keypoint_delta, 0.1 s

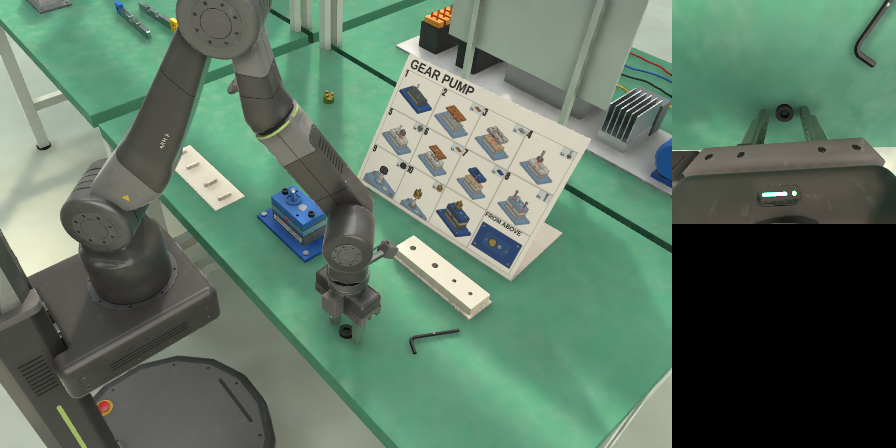R 26 862 624, 0 100 0, 69 0 -72, 46. Base. Camera 879, 1 70 72, 100 -1 0

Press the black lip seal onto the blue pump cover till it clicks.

R500500500522499477478499523 B500500500
